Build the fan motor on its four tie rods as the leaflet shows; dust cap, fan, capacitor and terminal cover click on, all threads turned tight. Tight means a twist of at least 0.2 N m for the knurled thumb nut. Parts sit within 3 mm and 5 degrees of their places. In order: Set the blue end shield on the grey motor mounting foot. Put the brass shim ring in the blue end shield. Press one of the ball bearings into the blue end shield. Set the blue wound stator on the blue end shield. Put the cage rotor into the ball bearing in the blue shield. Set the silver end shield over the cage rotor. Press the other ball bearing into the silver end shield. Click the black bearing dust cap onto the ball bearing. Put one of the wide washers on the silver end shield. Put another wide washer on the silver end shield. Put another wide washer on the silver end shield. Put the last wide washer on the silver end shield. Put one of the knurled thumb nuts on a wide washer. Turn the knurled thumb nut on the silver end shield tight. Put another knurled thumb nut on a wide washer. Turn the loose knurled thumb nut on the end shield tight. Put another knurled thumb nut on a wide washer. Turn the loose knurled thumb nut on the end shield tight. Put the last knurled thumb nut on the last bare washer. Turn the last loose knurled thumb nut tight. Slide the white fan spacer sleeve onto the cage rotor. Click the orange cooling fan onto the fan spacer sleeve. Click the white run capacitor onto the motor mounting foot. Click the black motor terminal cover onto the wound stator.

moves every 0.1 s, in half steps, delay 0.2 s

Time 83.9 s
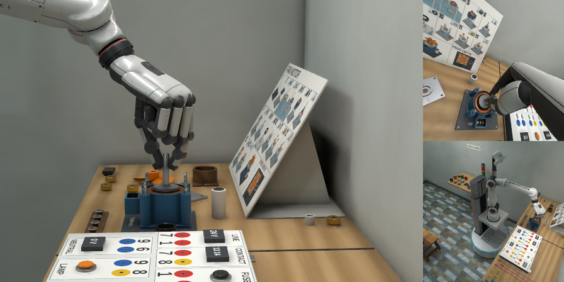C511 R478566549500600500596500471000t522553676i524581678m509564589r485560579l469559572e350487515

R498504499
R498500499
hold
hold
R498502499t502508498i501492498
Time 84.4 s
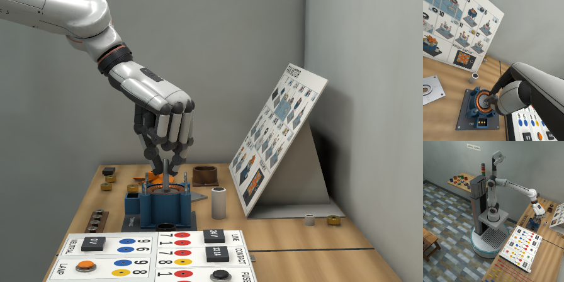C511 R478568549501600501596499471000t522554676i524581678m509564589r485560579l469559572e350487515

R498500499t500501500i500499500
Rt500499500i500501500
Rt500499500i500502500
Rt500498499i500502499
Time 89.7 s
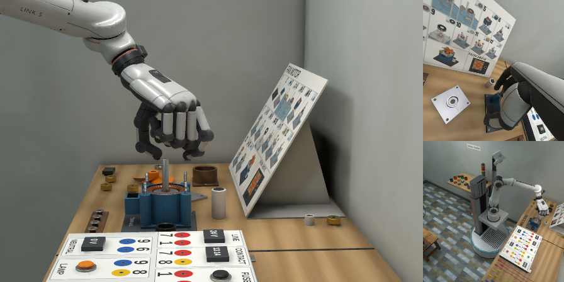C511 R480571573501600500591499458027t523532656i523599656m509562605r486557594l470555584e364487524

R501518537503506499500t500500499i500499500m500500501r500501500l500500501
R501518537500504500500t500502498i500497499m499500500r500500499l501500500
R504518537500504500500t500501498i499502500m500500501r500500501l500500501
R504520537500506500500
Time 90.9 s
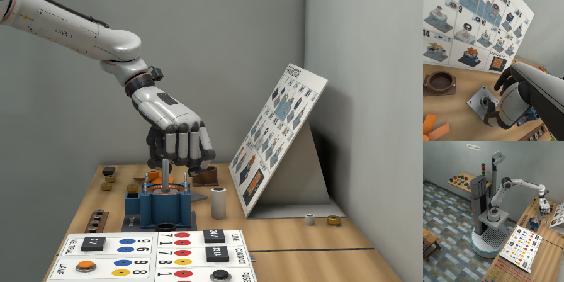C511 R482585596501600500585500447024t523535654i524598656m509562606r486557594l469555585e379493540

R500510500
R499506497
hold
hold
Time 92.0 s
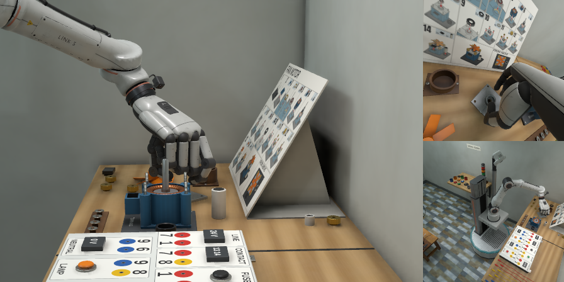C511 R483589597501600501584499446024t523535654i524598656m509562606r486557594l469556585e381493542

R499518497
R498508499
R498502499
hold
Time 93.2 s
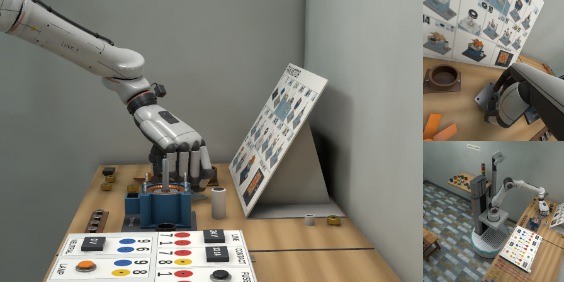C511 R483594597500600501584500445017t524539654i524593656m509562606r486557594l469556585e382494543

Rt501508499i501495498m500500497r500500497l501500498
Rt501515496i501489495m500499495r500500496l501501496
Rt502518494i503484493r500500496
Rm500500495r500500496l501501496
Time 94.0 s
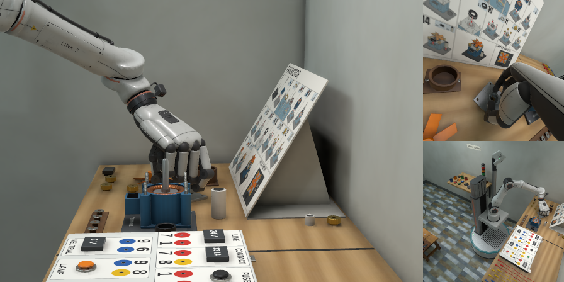C511 R483594597500600501584501445015t525539655i526590657m509561597r486557587l470557579e382494543

R498458496500492500500m500500496r499501496l500501497
R498438489501482498500m500501496r499501496l500501497
R498422479501474498500
R495416462500468500500m500502498r500502498l500501498
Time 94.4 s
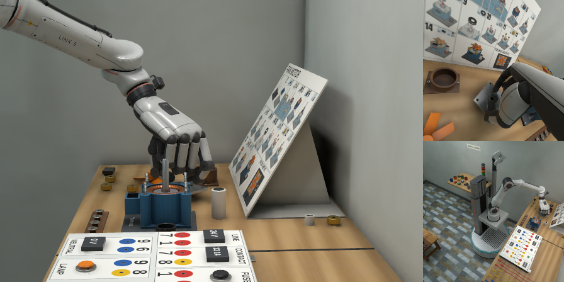C511 R483588597500600501586500449015t524540655i526590657m509561592r486558582l470559574e381493542

R493422451500466500500
R493430439500466500500
R493434429500466500500
R492444424500466500500
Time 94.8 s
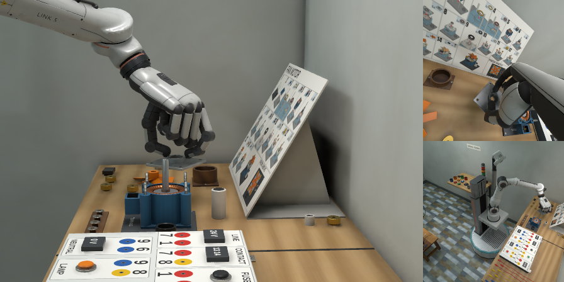C511 R482572588500600501596500471016t524540655i526590657m509564589r486560580l469560572e371489530

R490450420501466498500
R490454415501466498500
R490458413500466500500
R492468414499468502500
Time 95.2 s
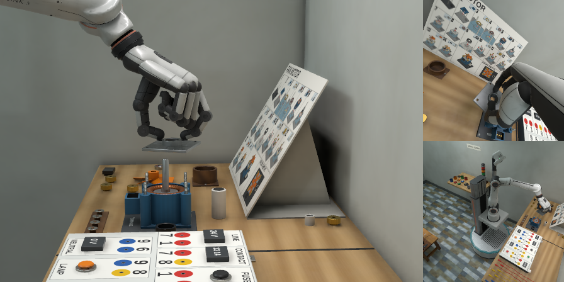C511 R480562574500600501600500494016t524540655i526590657m509564589r486560580l469560572e358486519

R491480418500470500500
R494502435500472500500
R495520455500478500500
R496532478499488502500
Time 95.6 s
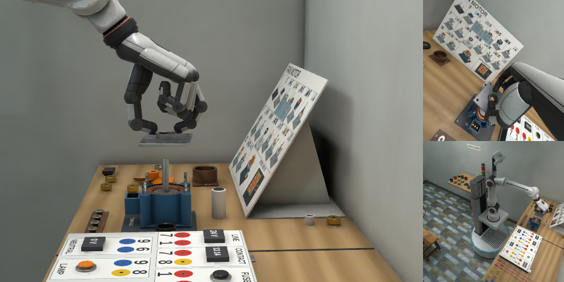C511 R479555556500600501598500518016t524540655i526590657m509564589r486560580l469560572e348487516

R498528492498494499500
R498518499
hold
hold
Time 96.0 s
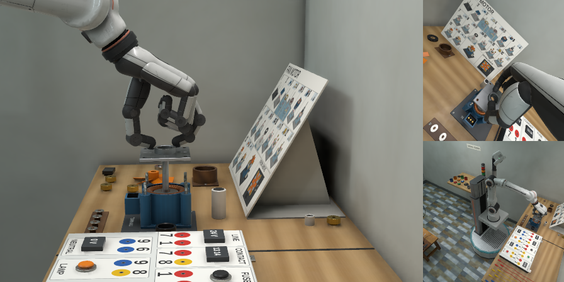C511 R478561550500600501596499529016t524540655i526590657m509564589r486560580l469560572e347487516

hold
hold
R501512498
R501528498500502500500
R499538497
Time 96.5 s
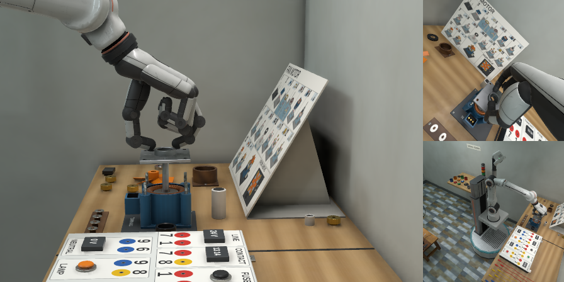C511 R478561550501600500596499529016t524540655i526590657m509564589r486560580l469560572e347487516

R498536499
R498528499
R500518500500500500500
R498508499
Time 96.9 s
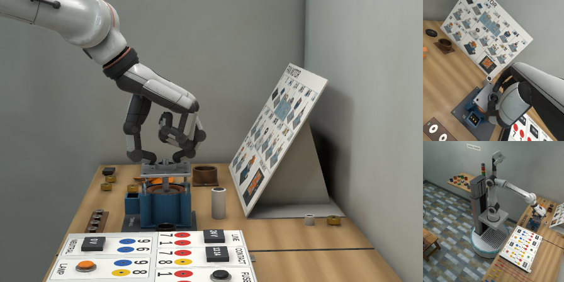C511 R479568550500600500596500528016t524540655i526590657m509564589r486560580l469560572e348487516

hold
hold
hold
R499508497
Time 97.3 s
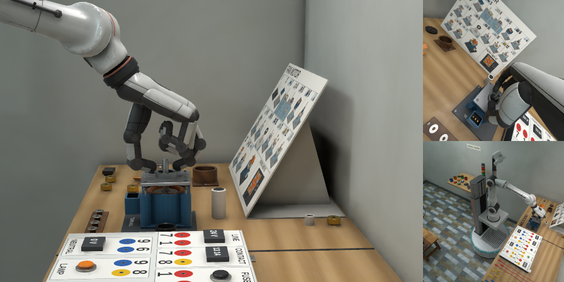C511 R478572550500600500596500528016t524540655i526590657m509564589r486560580l469560572e349487516

R499518497
R498522499
R500518500t503518492r499501499
hold
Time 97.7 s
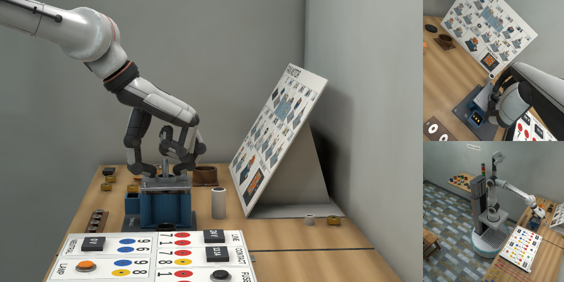C511 R479574550500600500596500528016t524540655i526590657m509564589r486560580l469560572e349487517

R498502499
hold
hold
Rt501509497i501492497
R499500497t499500500i500499500
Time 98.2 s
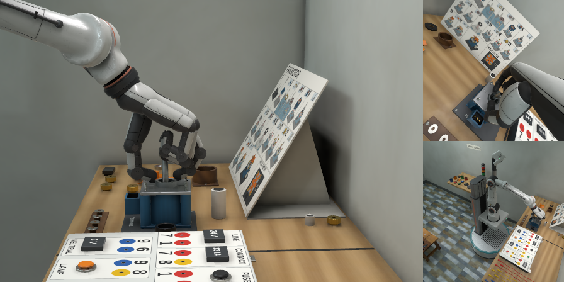C511 R479576550500600500596500529016t525540655i526591657m509564589r485561579l469560572e350487517

R501500496t500499500i500501500
R499500494t500498500i500502500
R499498494t500497500i500503500
R501492496t500497500i500503500
R501476496i499505500m500499502r500499502l500499502
R499456497m500499508l501496504
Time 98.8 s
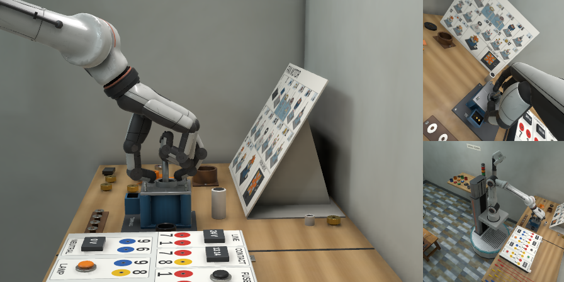C511 R479576549500600500596500528019t525538655i526593657m509564589r485561579l469560572e350487517

R498444499t500500499i499502499m500497510r500498508l500498504
R498442503t500505499i500496499m500499513r500497513l501497511
R496460519t500506499i500496499m500500508r500498510l501499508
R496480541502498501500t500503500i500498500m500501505r500500506l501499506
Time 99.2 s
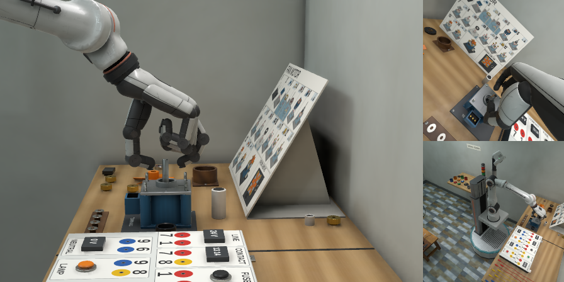C511 R479568549501600500596499528023t525536655i525597657m509562597r486559583l469557576e348487516

R495498567502496501500i500498500m500500501r500500501l501500501
R491508586502496501500t500504499i501494498m500500497r500501497l501501498
R489512600502494501500t500498500i500499500m499500500r501500500l501500500
R490516605503494499500t499499501r500500501
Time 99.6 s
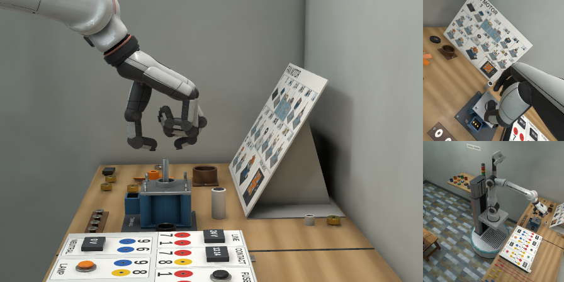C511 R478563557500600501596500530016t525540654i525593656m509562605r486557594l469555584e349487516

R489518604503494499500i499503501m500500502
R489520604504494501500l500500501
R490520602
R489522604504496501500
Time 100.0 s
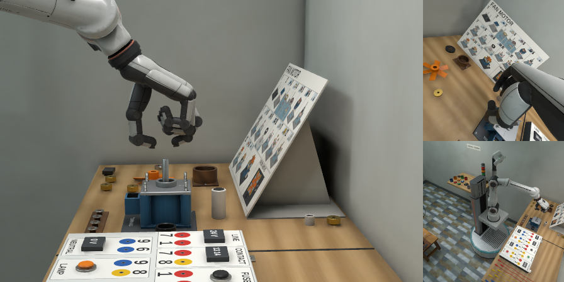C511 R476566577499600501594500533015t524540655i525592656m508562605r486557594l470555584e355486518

R489522604504494501500
R490522602504494501500
R490522602504494501500
R490522602506494499500
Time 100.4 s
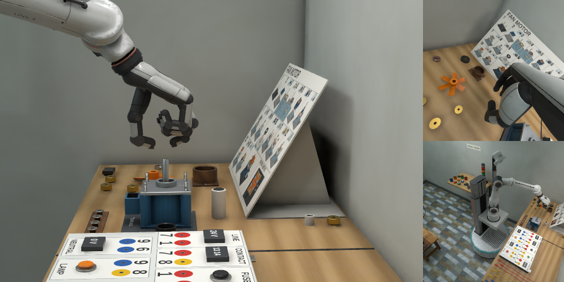C511 R474571600499600502593501536016t524540655i524593656m509561605r486557594l470555585e364487524

R491522601506494499500
R491522601
R491524601504496501500
R490526602504494501500
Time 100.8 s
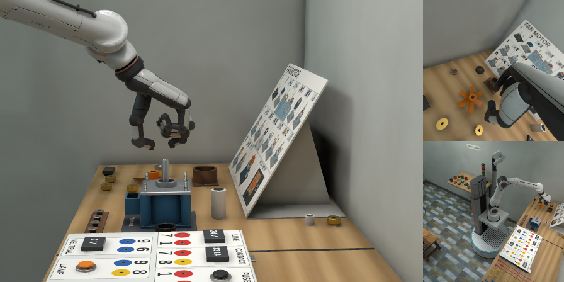C511 R471576625498600504591500541016t524540655i524593656m509561605r486557594l470555585e372490534

R490526598504494501500
R492528596504494501500
R491530586
R493530573506496499500
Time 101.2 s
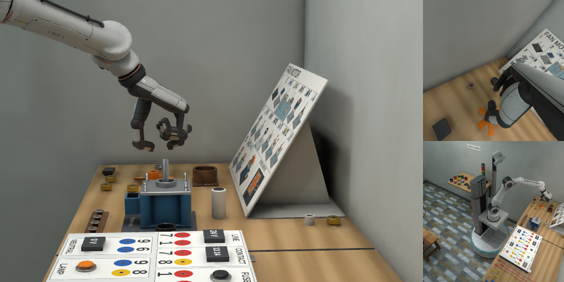C511 R469582647497600505590501544016t524540655i524593656m509561605r486557594l470555585e380495547

R496526544
R499524519
R501512503
hold
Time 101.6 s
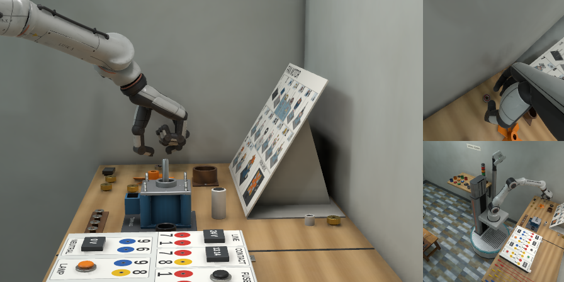C511 R467589663496600506588501547016t524540655i524593656m509561605r486557594l470555585e384501557

hold
R499498497500500500500
hold
hold
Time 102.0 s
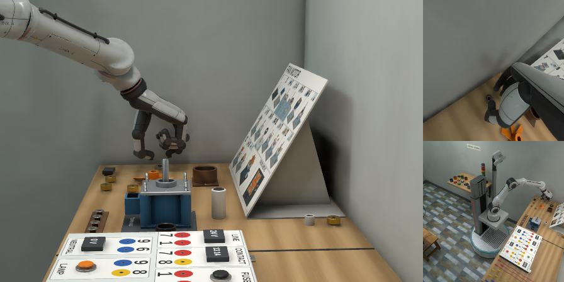C511 R467591664496600507588500547016t524540655i524593656m509561605r486557594l470555585e384501558

R500510500
R500520500
R498524499
R498518499501500498500
R498510499
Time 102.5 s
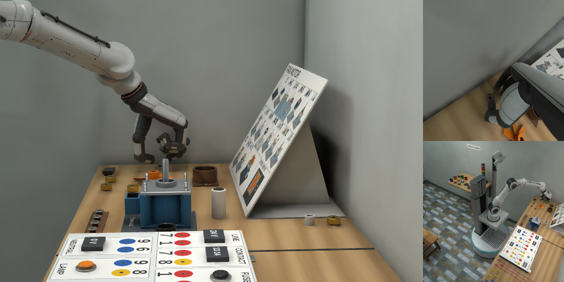C511 R467594664496600507588500547016t524540655i524593656m509561605r486557594l470555585e385502558

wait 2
Rt500503499i500498500
Rt501506499i501495500
hold
Rt500503500i500495500
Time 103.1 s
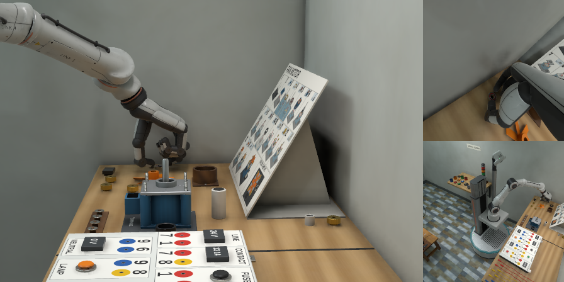C511 R467596664497600507588499547016t524540655i524593656m509561605r486557594l470555585e385502559

Ri500495500
Rt500497500i500499500
Rt501501498i501497498m500500499r500500499l500500499
Rt501508497i502491496m500500496r500500496l501500496
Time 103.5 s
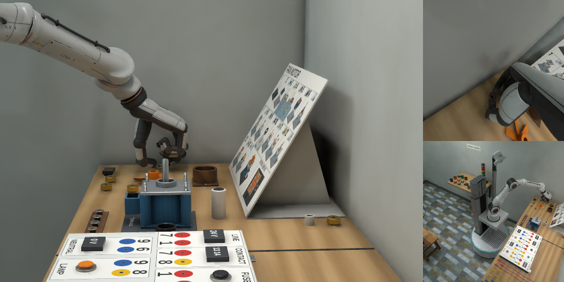C511 R467596665497600507588499547008t524545655i525587657m509561605r486557594l470555585e385502559

Rt501512496i502489495m500500495r500500496l501501496
Rm500500495r500500496l501501496
Ri501489495m500500495r500500496l501501496
R499496497m500500496r500501496
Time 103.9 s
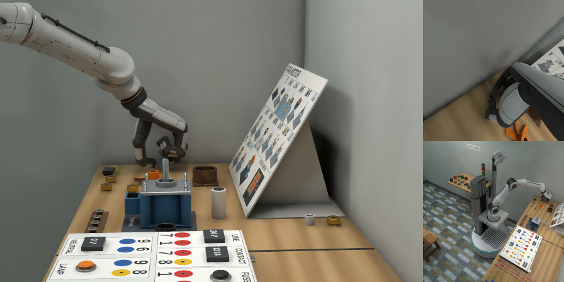C511 R467596664497600507588499547008t524545654i526586656m509561601r486557590l470556581e385502559

R499492497m500500496r500501496l500501497
R499480497m500500496r500501496l500501497
R500468490m500500496r500501496l500501497
R501460467m500501496r500501496l500501497
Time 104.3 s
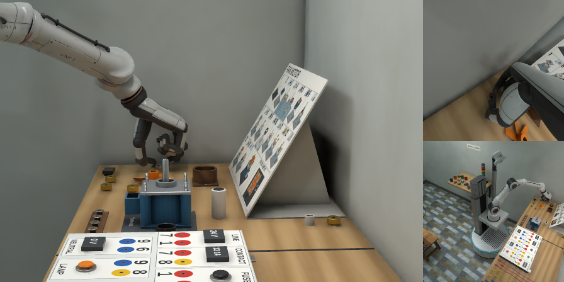C511 R467595664497600507589499547008t524545655i525586657m509562596r486558586l470557577e385502559

R503462439
R507460417m500502498r499502498l500501498
R508462404
R509462399
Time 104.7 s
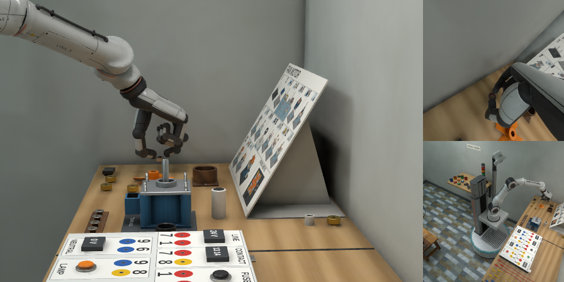C511 R468588658497600507589499546008t524545655i525586657m509562590r486559581l469559573e383498553

R509464396
R507466395
R508468394
R510468395
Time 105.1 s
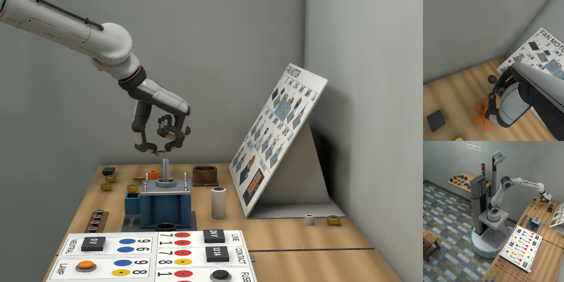C511 R470580636498600508589498547009t524545655i525586657m509564589r486560580l469559572e376491539

R510468395
R508468394
R508468394
R508468394
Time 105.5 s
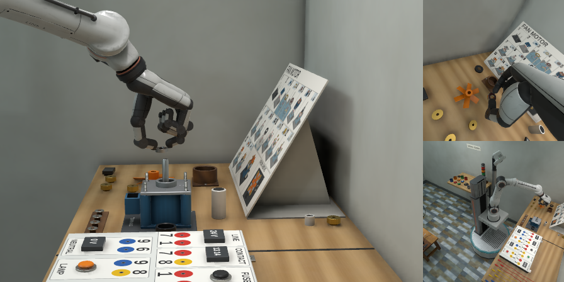C511 R473574614498600508588498547009t524545655i525586657m509564589r486560580l469559572e367488527

R510470395
R509472392
R510472390
R510472395
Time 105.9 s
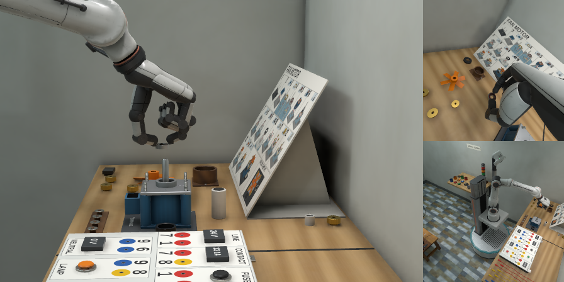C511 R475567591498600508589498547009t524545655i525586657m509564589r486560580l469559572e359486519

R511474393
R510476395
R509480396
R507488412
